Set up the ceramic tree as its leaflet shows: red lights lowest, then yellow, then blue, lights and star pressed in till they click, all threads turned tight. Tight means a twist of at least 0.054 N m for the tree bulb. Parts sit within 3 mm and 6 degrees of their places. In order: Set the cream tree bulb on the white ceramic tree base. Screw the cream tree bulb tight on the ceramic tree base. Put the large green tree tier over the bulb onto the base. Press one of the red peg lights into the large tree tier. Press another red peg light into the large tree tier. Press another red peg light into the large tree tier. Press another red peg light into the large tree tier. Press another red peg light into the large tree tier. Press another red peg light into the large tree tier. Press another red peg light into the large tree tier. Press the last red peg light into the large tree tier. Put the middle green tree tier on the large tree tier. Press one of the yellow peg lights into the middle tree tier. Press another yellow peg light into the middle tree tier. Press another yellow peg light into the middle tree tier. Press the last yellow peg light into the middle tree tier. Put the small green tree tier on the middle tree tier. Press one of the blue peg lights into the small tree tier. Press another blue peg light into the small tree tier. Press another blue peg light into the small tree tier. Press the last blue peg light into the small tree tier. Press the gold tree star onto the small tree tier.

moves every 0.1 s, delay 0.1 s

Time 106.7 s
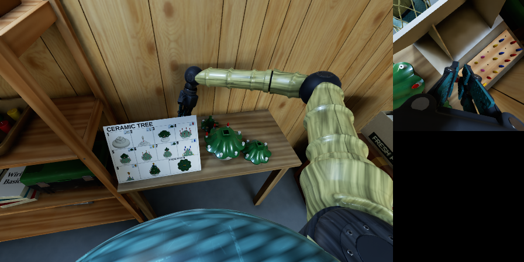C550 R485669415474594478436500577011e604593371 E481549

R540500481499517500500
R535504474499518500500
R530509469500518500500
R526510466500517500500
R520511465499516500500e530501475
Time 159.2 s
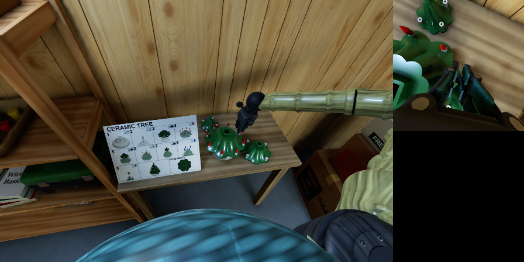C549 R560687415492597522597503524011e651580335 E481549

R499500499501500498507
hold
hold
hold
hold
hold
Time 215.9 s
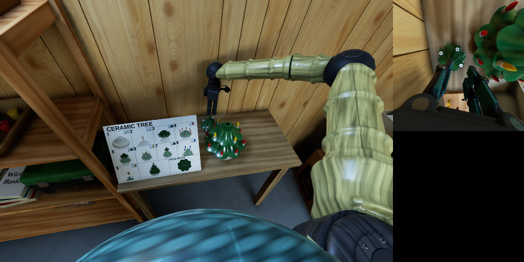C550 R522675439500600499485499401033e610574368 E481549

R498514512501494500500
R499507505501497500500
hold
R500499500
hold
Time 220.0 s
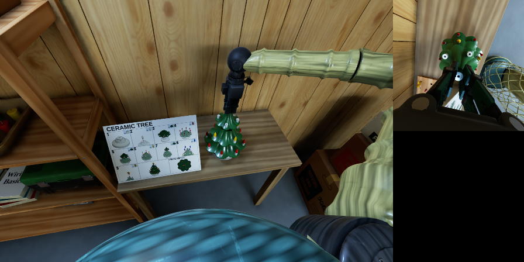C550 R538640401500600501511501401014e642564343 E481549

hold
hold
R500501499499499500500
R500503499
R500505499
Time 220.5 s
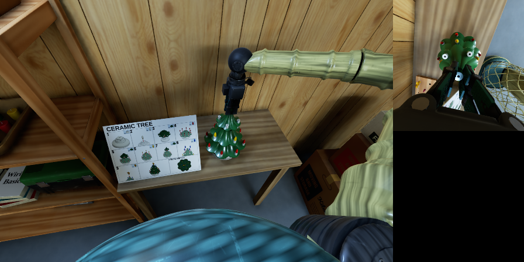C550 R538640400500600500512500401014e642564343 E481549

R499505499
R499505499
R499505500
R500505500
R500504500
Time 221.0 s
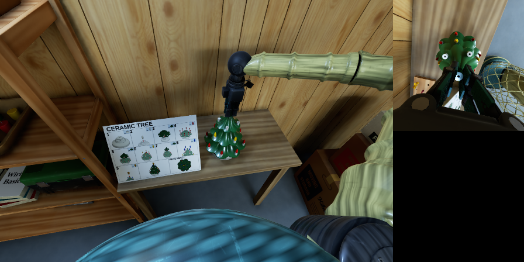C550 R538644400500600500512500401014e642565344 E481549

R499504499
R499504499
R499505499
R499505500
R500504500
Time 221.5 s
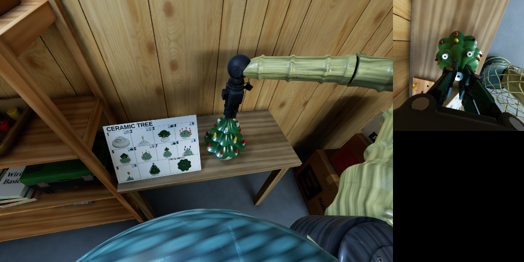C550 R538646400500600500512500401014e642566344 E481549

hold
hold
hold
R500501499500500500519
hold
hold
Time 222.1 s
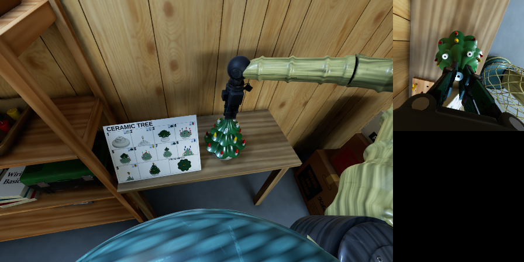C550 R538647400500600500512500401015e642566344 E481549

R499500500
hold
hold
hold
R499488500
R497478500500499500491
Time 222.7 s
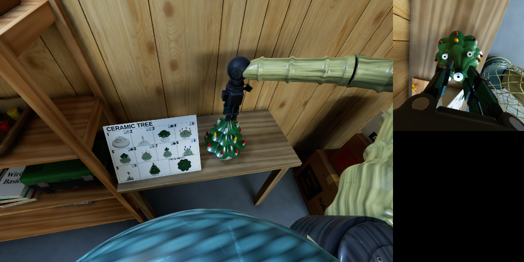C550 R538648400500600500512500401033e642566344 E481549

R489478504500494499500
R478485509500488498500
R468497514500484497500
R461508517501483497500e463496531
R459515518501483498500e461501531
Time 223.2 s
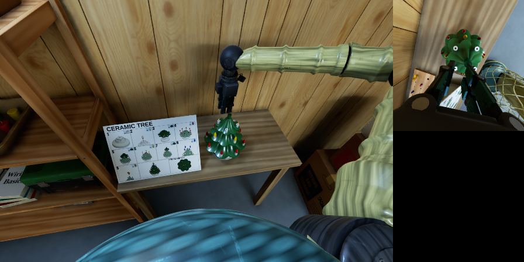C549 R530640404502600500527500404024e634561351 E481549

R459517518501482498500e459502530
R458519518502482498500
R457520519502482499500
R458521518502483499500
R459521518502483499500
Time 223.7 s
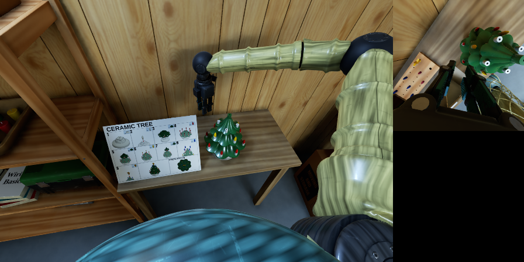C550 R508650414506600503558499418024e611562367 E481549

R459522518503482499500
R459522518503482499500
R459522517503482499500e460514515
R459523517503483499500
R459524516504483499500
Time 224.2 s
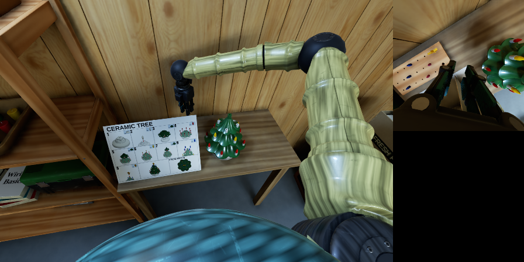C550 R485662424507599508581499442024e587567378 E481549

R459524515504482499500
R459524514504482500500
R460525513503483500500
R460525513504482500500
R460526513504482500500
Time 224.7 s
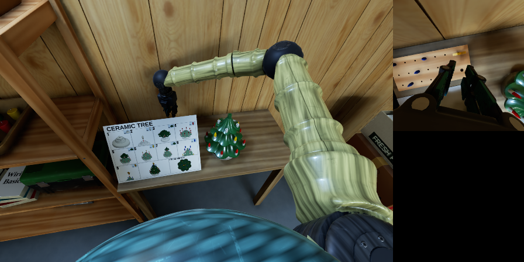C549 R463675433505599515596499471024e564575383 E481549

R460525513504483500500
R461525512504483501500
R463523512504484501500
R468521511504486501500e473520497
R476515508503489501500e479517498
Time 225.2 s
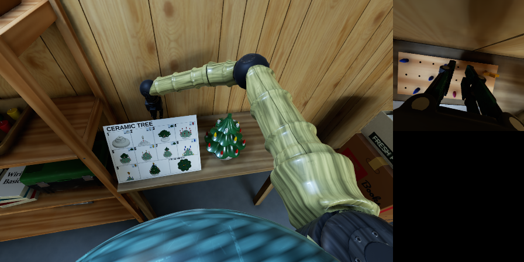C550 R441689440500598521600499503024e543585384 E481549

R484511505502492501500
R492505503
hold
R500500499501500500500
hold
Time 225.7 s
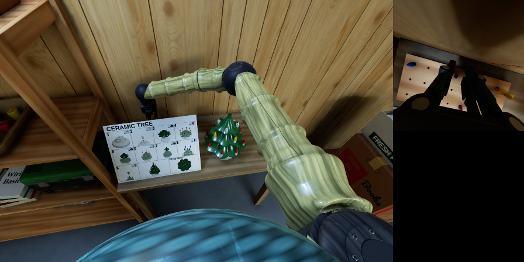C550 R434694443496597523599500515024e536590383 E481549

R500501500
R500509500
R500518499
R500520499
R500515501
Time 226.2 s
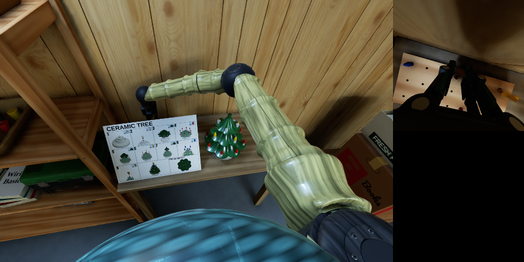C549 R434698442497597524599500516024e535592383 E481549

R501508500
hold
R500500500
R499500500500500501476
hold
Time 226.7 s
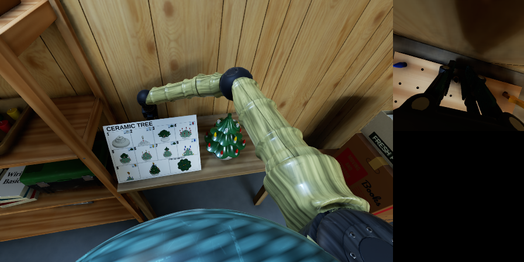C549 R434702443497597524599500516024e534595382 E481549

hold
hold
hold
hold
R500488500
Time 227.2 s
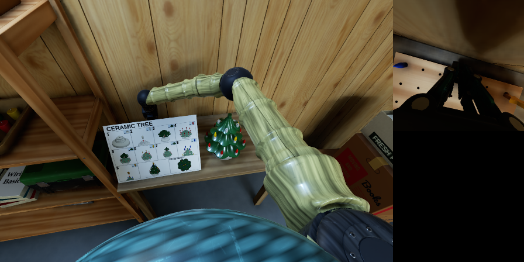C550 R434702442496597524599500516011e534595382 E481549

R502475499
R508465497500501499500
R516461495500503499500
R528463492499504500500
R539468489498504500500e545478502
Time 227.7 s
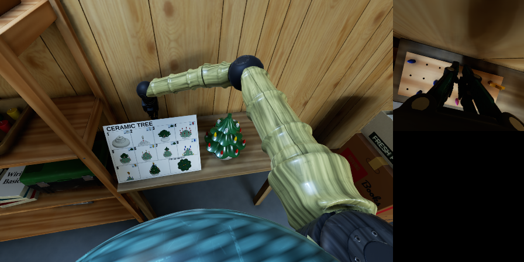C550 R439687441497597525599500513011e541585384 E481549

R545472488497505499500e548481500
R546474487497505499500
R546475487498505499500
R546476487498505499500
R547476487498505500500
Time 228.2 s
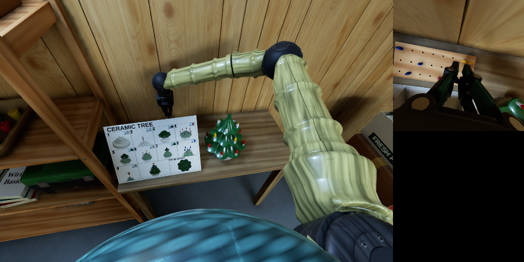C550 R463673434499597523600500504011e566574383 E481549

R548477487498505500500e547487489
R548478487499504499500e549489486
R548479488499504499500
R548479488499505499500
R549479488499505499500
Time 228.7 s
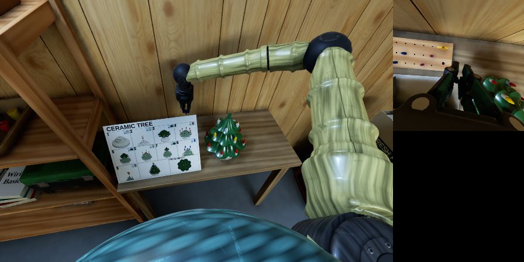C550 R489660427500598521600501495011e592565376 E481549

R549480488500505499500
R549482488500505500500
R550483487500505500500e547498473
R550482487500505499500e544499472
R550483486500505499500e543501470
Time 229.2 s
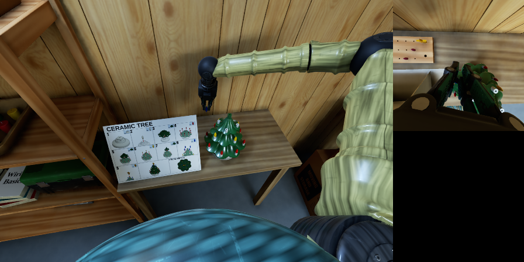C550 R516649420502598522599501486011e618561363 E481549

R549484486501505499500
R549486483501505499500
R548488479501505499500
R541494474500504499500
R533499471500504499500
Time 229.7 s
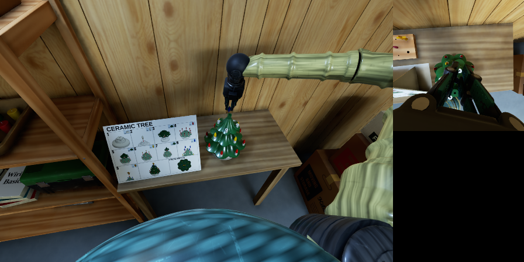C550 R542642410505597524597501477011e641562344 E481549

R522502476500504499500
R513503482500503499500
R505503491
R501501497
hold
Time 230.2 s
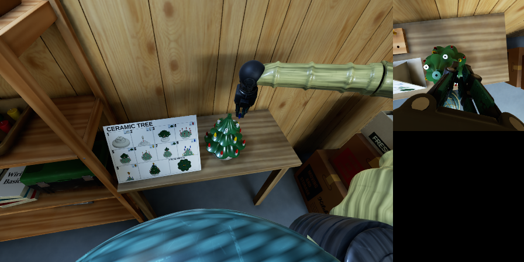C550 R550643400506597524596500473011e652566333 E481549

hold
R500504499
R500509499499500500500
R499512499
R499513499e499506502
R499513499
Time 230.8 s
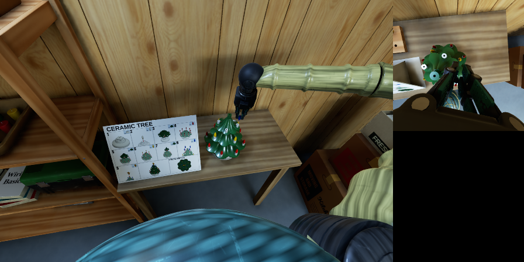C550 R550646400507597523596500473011e651567333 E481549

R500512499
R500509499
R499507500
R499505500
R499503500
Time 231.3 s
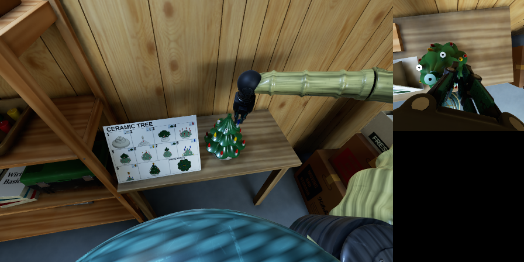C550 R550652400507597523596500473011e651569334 E481549

R500502499
hold
hold
hold
R498501500
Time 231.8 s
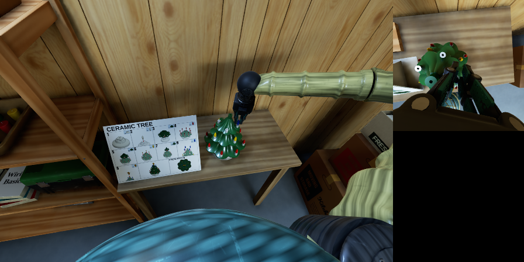C550 R550653400506597523596500473011e651569334 E481549

hold
R498502500
R498503500
R499504500
R499506500
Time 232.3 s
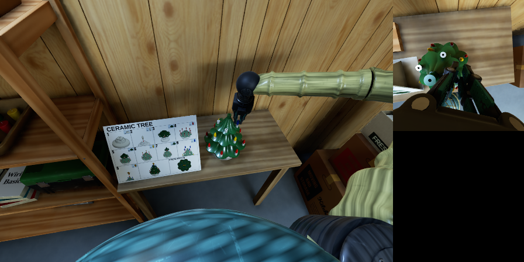C549 R550653400507597523596500473011e650569335 E481549

R499508500
R499509500
hold
hold
hold
